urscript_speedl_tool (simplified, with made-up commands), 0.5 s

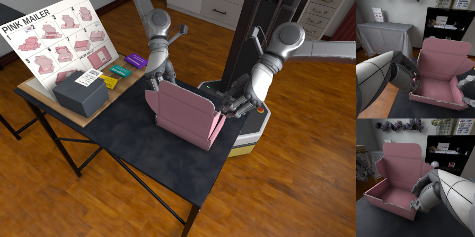R 13 494 498, 45 80 -39, -46 -16 -87, 20, tips 16 32 134, 25 69 135, 7 69 135, -11 43 71. L 162 449 422, -60 80 5, 7 -1 100, 15, tips 16 -37 133, 25 -68 135, 7 -67 134, -11 -43 70. Base. Camera 1308, 5 78 63, 100 -7 0

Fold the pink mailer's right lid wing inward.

right: speedl(in_tool([0.002, 0.000, -0.002, 0.00, 0.00, 0.00]), a=5)
right: rq_move(195)
right: set_thumb([0.000, 0.002, 0.000])
right: set_index([0.000, 0.000, 0.000])
right: set_middle([0.000, 0.000, 0.000])
right: set_ring([0.000, 0.000, 0.000])
left: speedl(in_tool([-0.067, -0.016, 0.065, -0.29, 0.00, 0.85]), a=5)
left: rq_move(221)
left: set_thumb([0.000, 0.000, 0.002])
left: set_index([-0.001, 0.001, -0.001])
left: set_middle([-0.001, 0.001, 0.000])
left: set_ring([0.002, 0.000, 0.001])
set_base([0.000, 0.000, 0.000])
